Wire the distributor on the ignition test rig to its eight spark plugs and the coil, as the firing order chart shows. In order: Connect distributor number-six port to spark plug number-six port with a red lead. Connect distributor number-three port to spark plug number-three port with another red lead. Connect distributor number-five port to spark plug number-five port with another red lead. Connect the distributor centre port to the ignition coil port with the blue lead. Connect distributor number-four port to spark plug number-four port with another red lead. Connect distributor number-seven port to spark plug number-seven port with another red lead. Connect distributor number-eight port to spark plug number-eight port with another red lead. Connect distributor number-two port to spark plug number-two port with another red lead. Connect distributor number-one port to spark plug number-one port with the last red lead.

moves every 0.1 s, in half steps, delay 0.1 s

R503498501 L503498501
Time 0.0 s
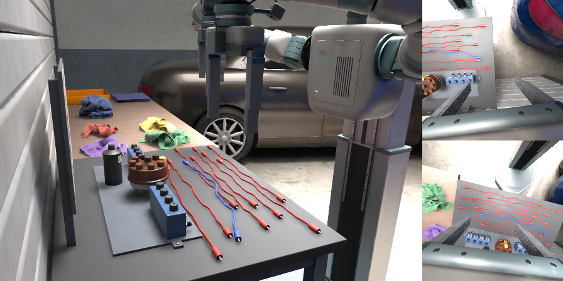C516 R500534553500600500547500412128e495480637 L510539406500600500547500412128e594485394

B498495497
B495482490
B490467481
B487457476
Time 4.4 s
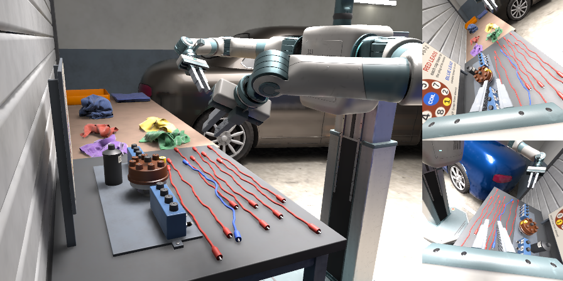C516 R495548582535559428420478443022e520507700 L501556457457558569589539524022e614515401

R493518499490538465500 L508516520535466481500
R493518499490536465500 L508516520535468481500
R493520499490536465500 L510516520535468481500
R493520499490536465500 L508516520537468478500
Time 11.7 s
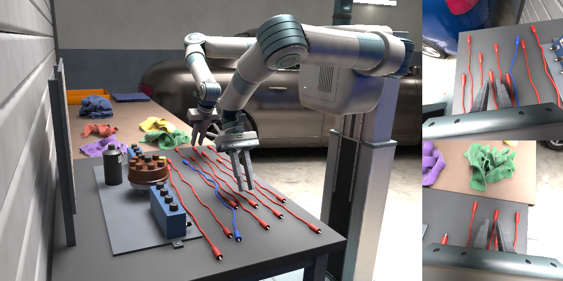C516 R486608598479589540592503540022e484506645 L530609483522585453410500457022e542500451

R507504506520514501500
R503500503512508502500
hold
R503498501
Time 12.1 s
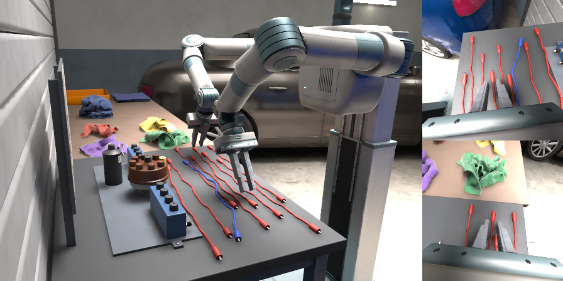C516 R486609599482584551594500533022e482508635 L530609483525584452411500454022e541502453

hold
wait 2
R499504509 L507502491
R497508519 L512508482
R492516534 L518514471498500501500e516520470
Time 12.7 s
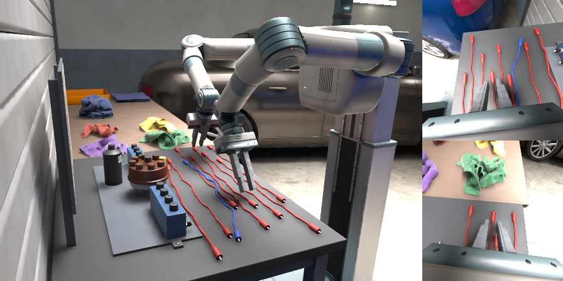C516 R486609599482584551595500533022e482509635 L530609483525584452411500454022e541502453

R489518541 L520520464e520536464
R489524541 L520524464498502501500e520538464
R491524532 L516528470e516534472
R495524519 L511526480
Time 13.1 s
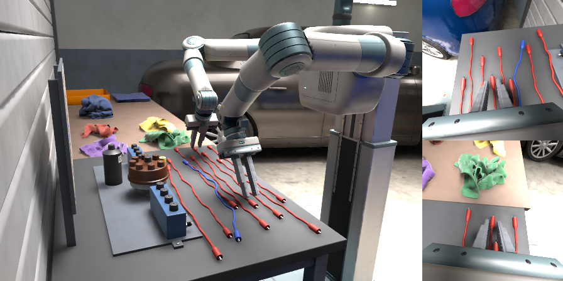C516 R484612605482584551595500532022e483510640 L533612478525584451411500454022e544505448

R499524509500500500500 L509524490
R500518504 L503518497
R503514501 L502514499
R502508499 L502510499
